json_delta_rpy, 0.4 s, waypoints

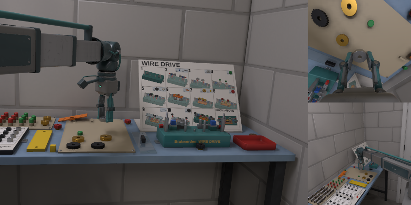R 677 -361 65, 0 0 -100, 85 53 0, 38. Base. Camera -416 -305 331, 96 -20 -19, -19 -98 6

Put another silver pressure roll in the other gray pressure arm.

{"arm": {"position": {"x": -20.8, "y": -142.4, "z": 34.3}, "rotation": {"roll": 0.3, "pitch": 0.0, "yaw": -27.2}, "grip": 0.34}}
